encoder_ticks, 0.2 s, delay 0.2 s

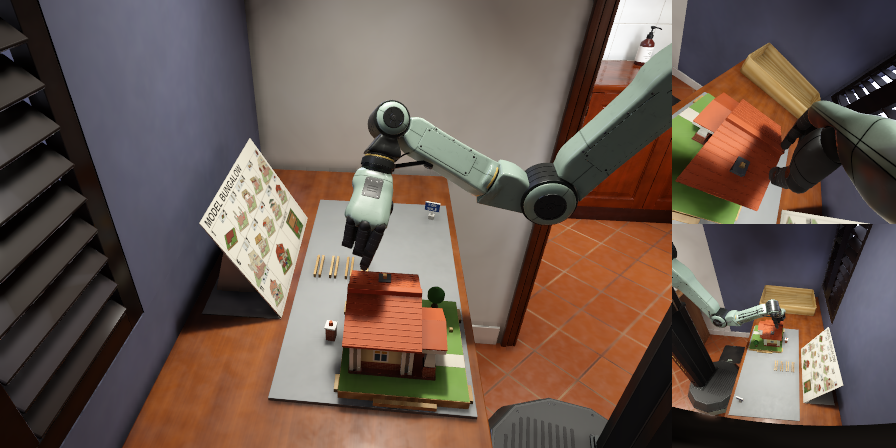R joints -8 26 93 40 -105 -75, 603 201 229, 13 5 -99, -10 99 3, 21, tips 20 28 149, 20 84 150, 8 52 89, -13 48 80. Torso joints 811. Base. Camera 419 915 809, 27 -78 -57, -95 -32 -1
1961,2341,3104,2505,856,1197,21,20,28,149,20,84,150,8,52,89,-13,48,80,811,0,0,2048

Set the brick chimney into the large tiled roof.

1937,2446,2848,2495,957,1186,21,20,28,149,20,84,149,8,52,89,-13,48,80,811,0,0,2048
